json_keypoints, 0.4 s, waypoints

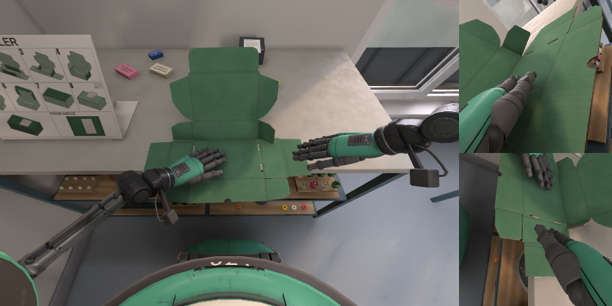R 336 -276 853, -9 -15 -99, 46 87 -17, 28, tips 56 104 74, 27 144 97, 5 150 106, -17 145 98, -39 120 88. L 361 86 745, 18 -19 -96, -62 74 -26, 28, tips 56 -104 74, 26 -142 99, 4 -152 103, -17 -144 99, -39 -121 88. Base. Head 0 50. Camera 134 -1 1267, 53 0 -85, 0 -100 0
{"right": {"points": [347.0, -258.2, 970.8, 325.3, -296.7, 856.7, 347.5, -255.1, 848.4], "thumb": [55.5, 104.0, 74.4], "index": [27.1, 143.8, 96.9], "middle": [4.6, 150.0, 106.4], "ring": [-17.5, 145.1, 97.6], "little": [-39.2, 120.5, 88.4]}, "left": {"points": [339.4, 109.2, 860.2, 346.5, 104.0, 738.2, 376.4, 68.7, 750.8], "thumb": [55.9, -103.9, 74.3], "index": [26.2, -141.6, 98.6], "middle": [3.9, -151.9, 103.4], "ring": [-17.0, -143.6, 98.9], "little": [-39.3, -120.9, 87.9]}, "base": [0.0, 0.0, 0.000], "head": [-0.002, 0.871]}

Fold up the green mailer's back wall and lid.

{"right": {"points": [347.7, -258.0, 970.7, 325.9, -296.7, 856.6, 348.1, -255.0, 848.3], "thumb": [55.6, 103.5, 74.2], "index": [27.1, 143.9, 97.1], "middle": [4.6, 153.2, 102.3], "ring": [-17.4, 144.3, 97.4], "little": [-40.3, 122.9, 85.1]}, "left": {"points": [325.7, 110.4, 854.4, 334.7, 101.4, 734.1, 353.8, 78.9, 741.0], "thumb": [55.9, -103.7, 74.4], "index": [25.7, -138.3, 102.1], "middle": [5.6, -126.2, 122.9], "ring": [-17.7, -144.6, 98.0], "little": [-40.3, -123.0, 85.0]}, "base": [-0.1, 0.1, 0.000]}
